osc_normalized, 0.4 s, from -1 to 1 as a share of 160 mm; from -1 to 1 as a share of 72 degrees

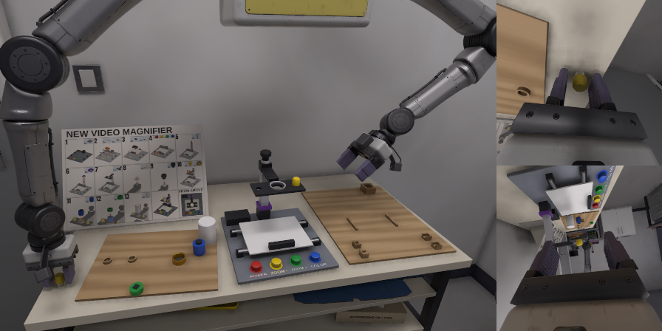R -35 -195 231, -4 71 -70, -100 -4 2, 76. L -45 587 26, 0 0 -100, 2 100 0, 37. Base. Camera -713 288 584, 88 -24 -41, -25 -97 1

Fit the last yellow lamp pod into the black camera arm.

[0.000, 0.000, 0.000, 0.000, 0.000, 0.000, -0.61, -0.003, 0.003, -0.002, 0.000, 0.000, 0.000, 0.64, 0.000, 0.000, 0.000]
